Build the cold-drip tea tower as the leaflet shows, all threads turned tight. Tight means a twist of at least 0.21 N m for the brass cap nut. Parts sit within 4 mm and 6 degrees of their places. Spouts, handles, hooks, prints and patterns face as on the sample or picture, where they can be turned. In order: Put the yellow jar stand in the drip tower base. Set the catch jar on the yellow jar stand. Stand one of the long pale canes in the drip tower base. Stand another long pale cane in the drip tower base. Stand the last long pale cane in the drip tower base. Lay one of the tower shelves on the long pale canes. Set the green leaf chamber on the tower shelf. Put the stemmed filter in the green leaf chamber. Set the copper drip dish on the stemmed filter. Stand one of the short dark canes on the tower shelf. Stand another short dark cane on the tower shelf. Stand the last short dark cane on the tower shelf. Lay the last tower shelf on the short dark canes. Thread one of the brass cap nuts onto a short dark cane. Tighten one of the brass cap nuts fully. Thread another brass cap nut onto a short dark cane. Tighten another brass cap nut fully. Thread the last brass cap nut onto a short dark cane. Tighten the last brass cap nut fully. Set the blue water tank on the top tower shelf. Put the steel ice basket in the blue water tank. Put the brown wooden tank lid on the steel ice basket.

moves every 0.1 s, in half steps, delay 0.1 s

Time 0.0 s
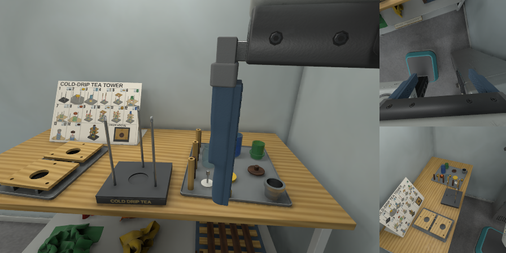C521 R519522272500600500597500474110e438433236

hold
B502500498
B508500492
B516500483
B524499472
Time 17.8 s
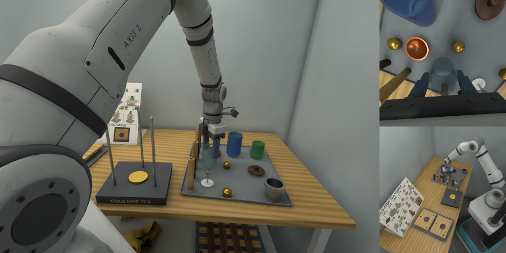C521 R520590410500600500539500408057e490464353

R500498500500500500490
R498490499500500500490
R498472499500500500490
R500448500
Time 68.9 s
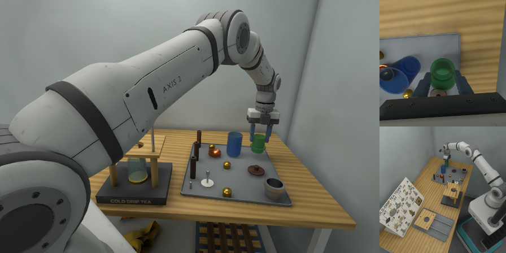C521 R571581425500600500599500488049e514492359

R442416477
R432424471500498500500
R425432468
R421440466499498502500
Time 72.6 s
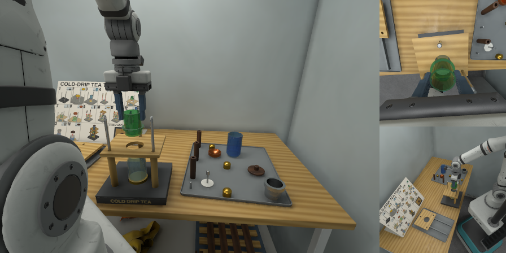C521 R459548380500600500600500497049e456433306

R499536497
R500528500
R500524500
R500518500
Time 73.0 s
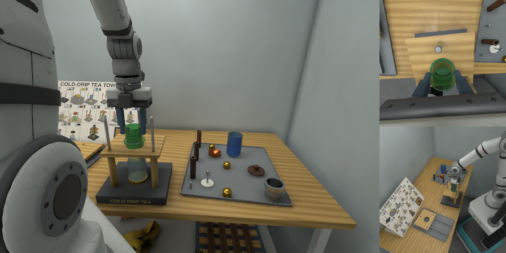C521 R459558380500600500600500497049e456434313

R500510500
hold
hold
R500502500500500500513
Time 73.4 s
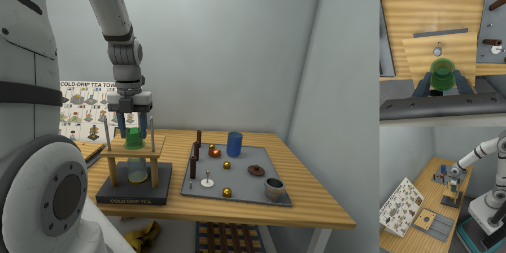C521 R459559380500600500600500497049e456435314

hold
hold
hold
hold
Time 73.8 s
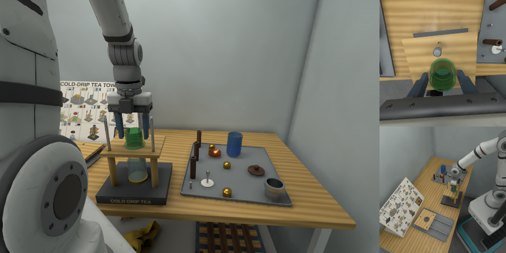C521 R459560380500600500600500497062e456435315

hold
R500490500
R500472500
R504456500
R511448500
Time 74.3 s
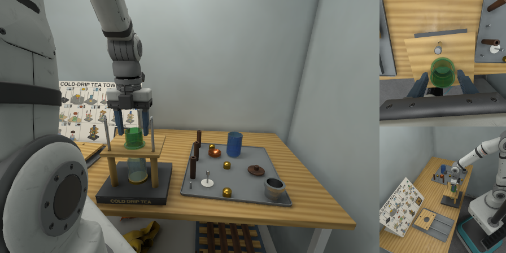C521 R459556380500600500600500497062e456434313

R532458500
R559484502500502500500
R581514502500504500466
R591536504
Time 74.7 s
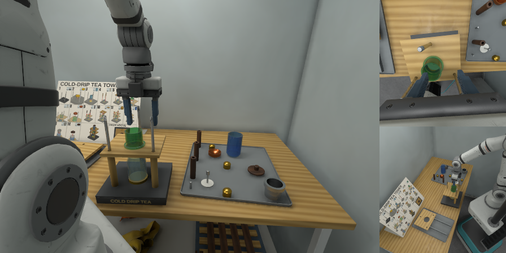C521 R471550380500600500600500495062e459433309

R595548504500504500500
R595556504
R592562502499504497500
R589566503499504497500
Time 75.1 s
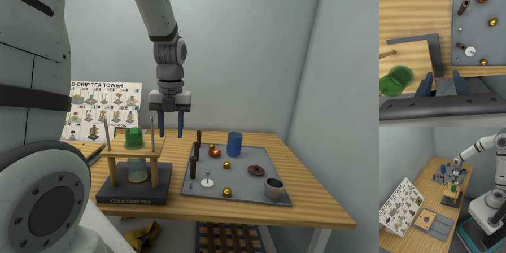C521 R489560381499600500600501493038e465436317

R587568503
R583570503500504500500
R572566503
R561556503501504498500
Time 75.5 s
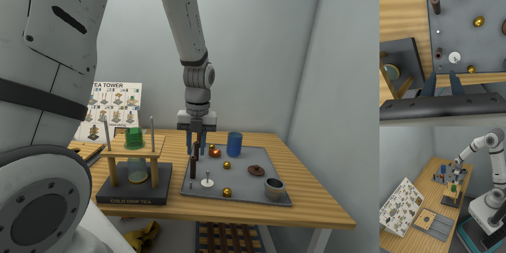C521 R507575381499600499599501490028e477443329

R543544500
R526532500
R513520501
hold
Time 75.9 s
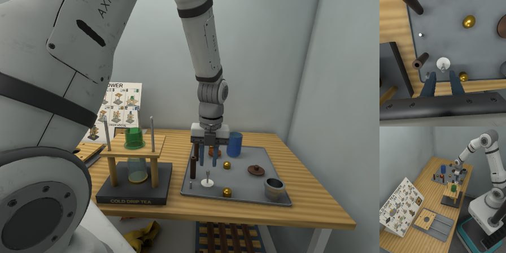C521 R516584381500600499599500489028e486449336

hold
hold
hold
R500518500500502500500
R500534500502502501500
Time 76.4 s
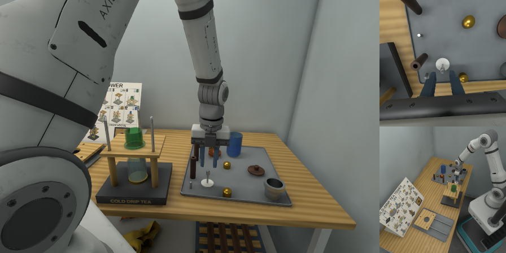C521 R516584381500600499599500489028e486449337

R500538500
R500530500
R498516499
hold
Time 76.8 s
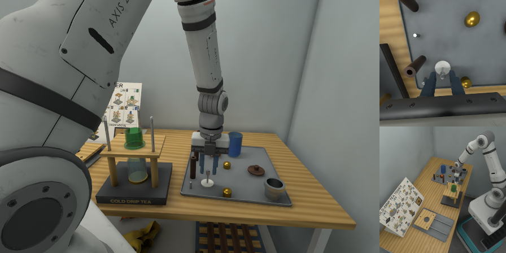C521 R516592381500600500599500488028e489453341

hold
hold
R500500500500500500472
hold
hold
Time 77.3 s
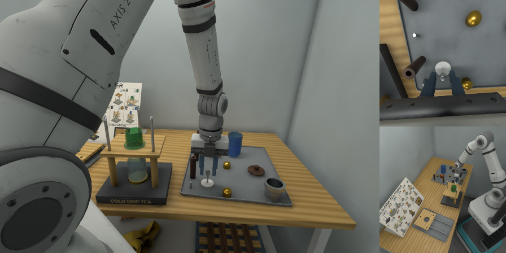C521 R516592381500600500599500488024e489454341

hold
hold
hold
R500490500
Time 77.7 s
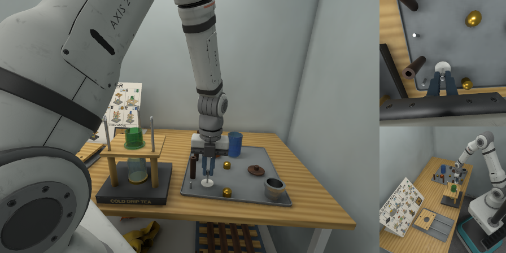C521 R516592382500600500599500488011e489454341

R500474500
R496450499
R490426498
R478410500500498500500
